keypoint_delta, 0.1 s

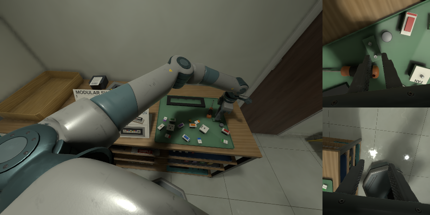R 601 425 8, 0 100 0, -12 0 -99, 55. L 377 615 434, 0 100 0, -34 0 -94, 25. Base. Head 27 50. Camera 668, 0 77 64, 100 0 0

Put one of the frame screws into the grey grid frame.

R500500500 L499505501501500499501501499 B500500500
